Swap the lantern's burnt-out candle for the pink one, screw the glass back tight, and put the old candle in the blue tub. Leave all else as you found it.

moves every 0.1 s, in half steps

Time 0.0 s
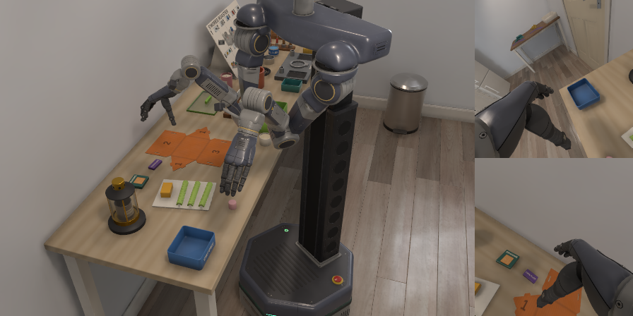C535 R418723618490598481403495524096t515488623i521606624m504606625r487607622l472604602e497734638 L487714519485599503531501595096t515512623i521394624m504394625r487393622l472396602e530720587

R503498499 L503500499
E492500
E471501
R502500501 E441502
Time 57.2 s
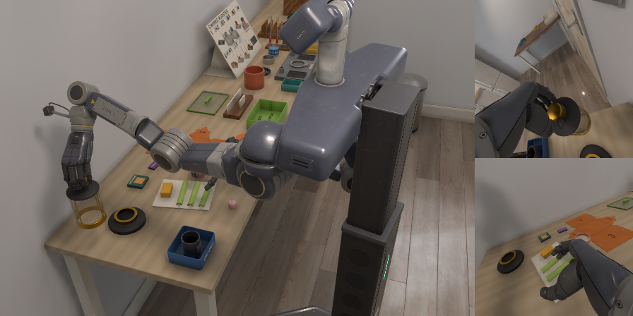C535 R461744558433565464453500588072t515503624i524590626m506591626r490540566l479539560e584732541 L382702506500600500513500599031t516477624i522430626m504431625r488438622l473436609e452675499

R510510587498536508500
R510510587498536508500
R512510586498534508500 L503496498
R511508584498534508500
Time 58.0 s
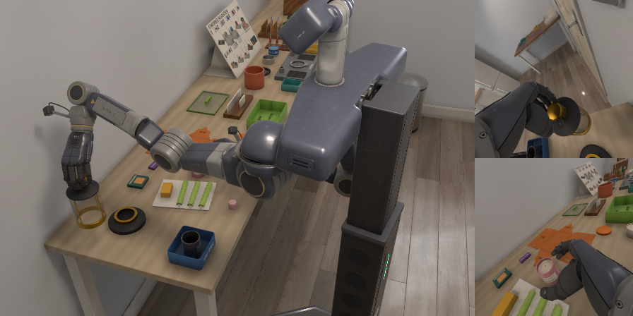C535 R463748594417555499499500600072t515503624i524590626m506591626r490540566l479539560e579733539 L382702506500600500513500599031t516477624i522430626m504431625r488438622l473436609e452675499

R505502525501512502500
R504500511
hold
hold
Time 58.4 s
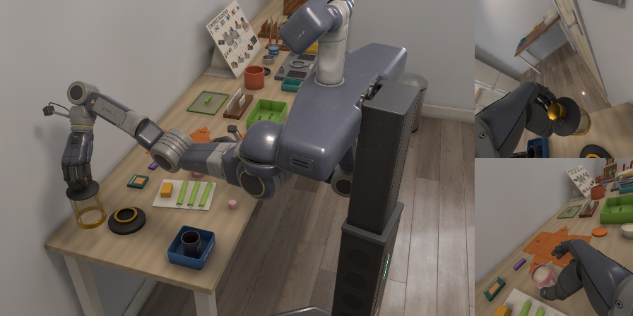C535 R464749598416555503504500600072t515503624i524590626m506591626r490540566l479539560e578733539 L382702506500600499513500599031t516477624i522430626m504431625r488438622l473436609e452675499

hold
hold
hold
R501498497
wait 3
R495508499
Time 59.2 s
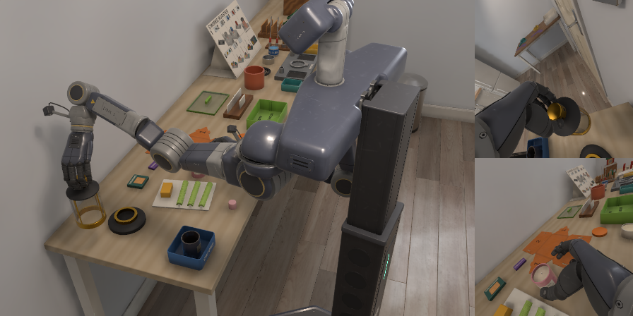C535 R464749598416555503504500600072t515503624i524590626m506591626r490540566l479539560e577733539 L382702506500600499513500599031t516477624i522430626m504431625r488438622l473436609e452675499

R486518499
R475526501
R468528501
R469526499
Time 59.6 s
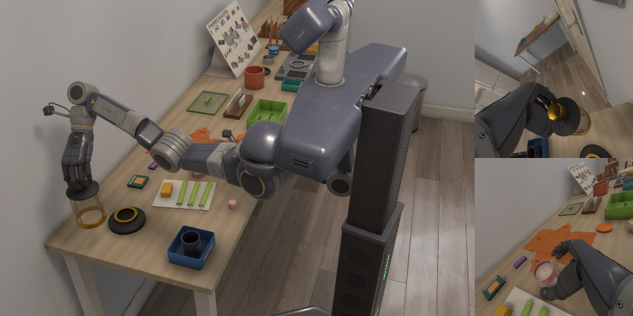C535 R458754598416555503504500600072t515503624i524590626m506591626r490540566l479539560e573734541 L382702506500600499513500599031t516477624i522430626m504431625r488438622l473436609e452675499

R474520499t500504500i500497500m500496500
R481512500t500512500i500489500m500488500
R488508500i500489500m500488500
R493504500t500511500i500489500m500488500
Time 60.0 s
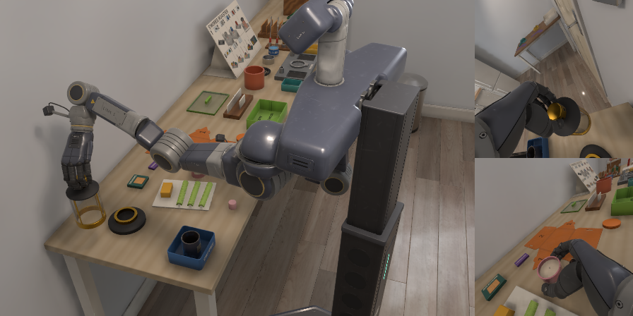C535 R453758598416555503504500600053t515512625i524581626m506581626r490540566l479539560e569734543 L382702506500600500513500599031t516477624i522430626m504431625r488438622l473436609e452675499

R499500498t500504500i500499500m500499500
Rt501515498i499494499m500493498r500501499l500500499
Rt502532492i498486497m500485495r500500497l500500497
Rt504544485i498478495m499478492l501500497
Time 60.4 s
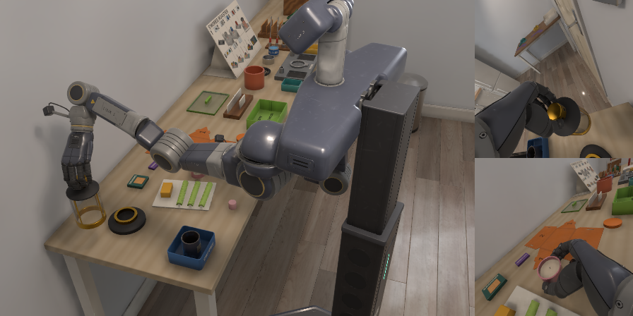C535 R453758598416555503504500600049t515514624i523579625m506579625r490540565l479539558e569734543 L382702506500600499513500599031t516477624i522430626m504431625r488438622l473436609e452675499

Rt504543486r500500497
Rt504544484i498476494m499475492r500500497l501501497
Rr500500497
Rt503544485r500500497l500500498
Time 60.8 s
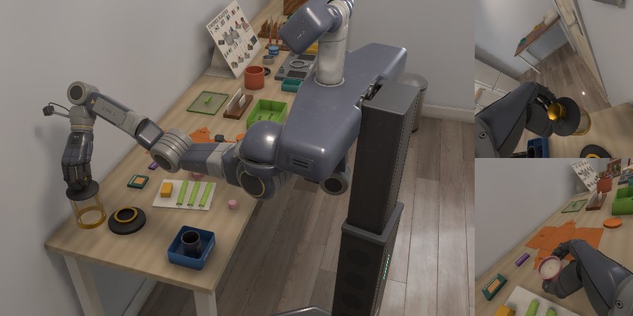C535 R453758598416555503504500600048t516515624i523578625m506578625r490540561l479540555e569734543 L382702506500600500513500599031t516477624i522430626m504431625r488438622l473436609e452675499

Rt503543486i498478495m500477493r500500497l500500498
R503498501t502540488i498480496m500479494l500500498
R503488501t502538489i499481496m500481494r500501498l500501498
R502474499t501536490i499482497m500481495
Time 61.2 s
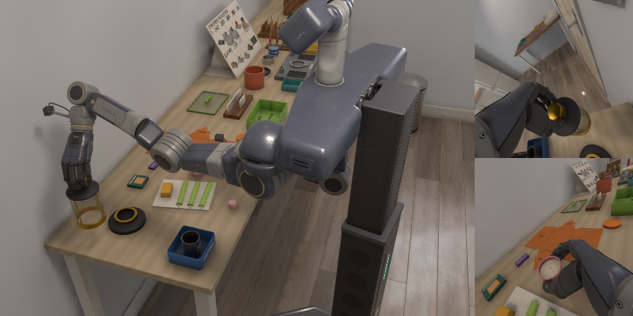C535 R453757598417555503504500600048t515515624i524578625m506578625r491540558l479540552e569734543 L382702506500600500513500599031t516477624i522430626m504431625r488438622l473436609e452675499

R497456495t502534491i499483497m500482495l500501499
R493446488501496502500t502533491r499501499l500501499
R479444473501490502500t503532492i498484497
R463452457501484502500r499502499
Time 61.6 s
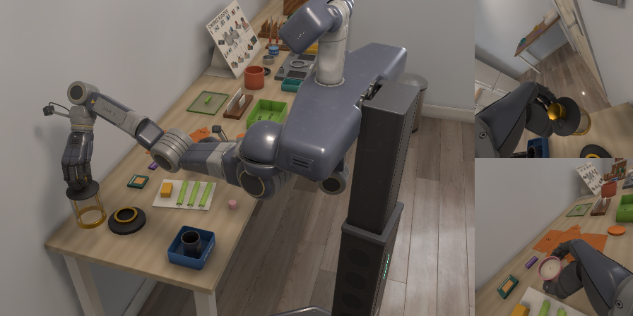C535 R449746594416554499499500600048t514515624i524578625m506578625r490541556l478541551e567735544 L382702506500600500513500599031t516477624i522430626m504431625r488438622l473436609e452675499

R449468442500478500500t504534491i498483497
R441484432500474500500t504536490m499481494
R438492430500474500500t504537490i498482497m499480494
R437492428498474501500t504538489i498481496
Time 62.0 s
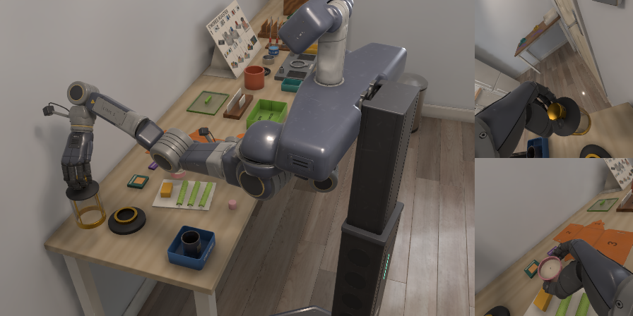C535 R436743579418555483480500598048t514515624i523578625m506578625r490543556l478541551e560734547 L382702506500600499513500599031t516477624i522430626m504431625r488438622l473436609e452675499

R437492428498472501500
R438494427501472502500 Lt501470490i498520494m502511496
R439494429501474502500
R438492430500474500500
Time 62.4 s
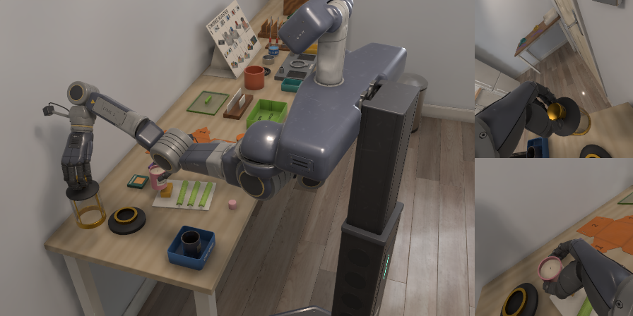C535 R422742563423554467461500592048t514515624i523578625m506578625r490543556l478541551e550733550 L382702506500600500513500599032t514477624i521430626m505430626r488438622l473436609e452675499

R438492430500472500500
R438492430500472500500
R440492431500474500500 Lt503469490i499521494m500512496
R444494438500476500500
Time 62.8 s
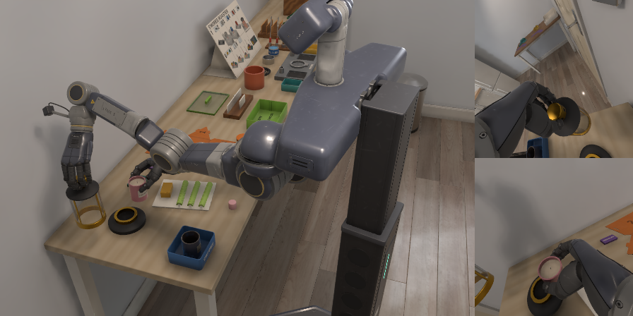C535 R408741547431555452443500582048t514515624i523578625m506578625r490543556l478541551e537729553 L382702506500600500513500599032t514477624i521430626m505430626r488438622l473436609e452675499

R451498445501480502500
R460504452501482502500t505537489
R472514465498486501500
R482520478498492501500
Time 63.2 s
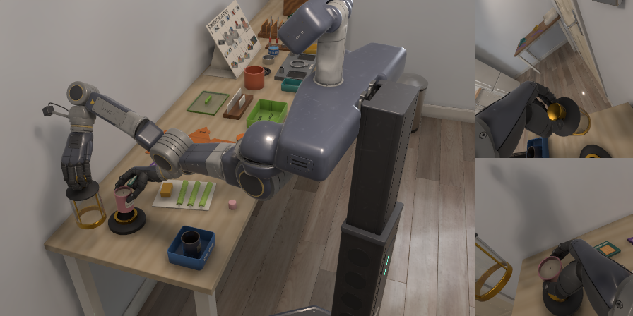C535 R399744537437554444433500574048t515515624i523578625m506578625r490543556l478541551e528725554 L382702506500600500513500599032t514477624i521430626m504430626r488438622l473436609e452675499

R491520489500496500500 Lt504470490i498520494
R500516496
R504508500
hold
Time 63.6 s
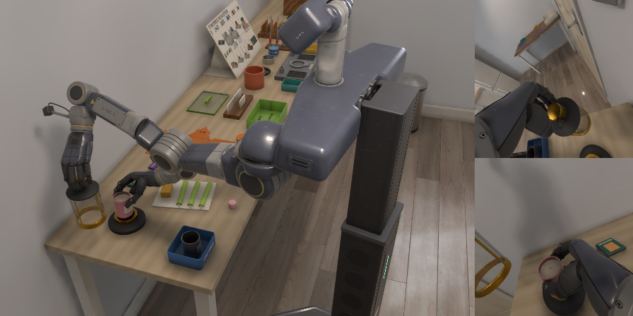C535 R398747536438554443432500574048t515515624i523578625m506578625r490543556l478541551e527724554 L382702506500600500513500599032t515477624i520430626m504431625r488438622l473436609e452675499

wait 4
R504496502
hold
Rt502537489
hold
